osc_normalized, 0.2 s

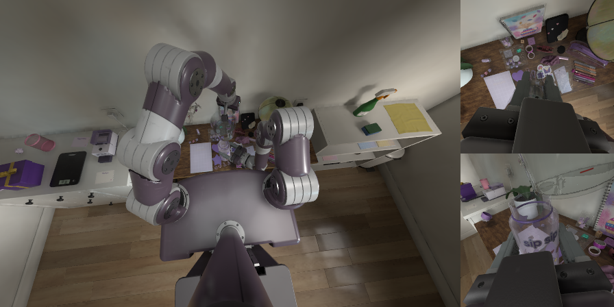R 358 -13 932, 61 77 -16, 79 -62 3, 66. L 485 -63 1111, 28 -13 -95, -44 -90 -1, 26. Camera 0 -8 1734, 37 -4 -93, -11 -99 0

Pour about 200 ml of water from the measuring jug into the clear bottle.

[0.000, 0.000, 0.000, 0.000, 0.000, 0.000, -0.20, 0.065, -0.126, -0.121, -0.034, -0.078, -0.092, 1.00]
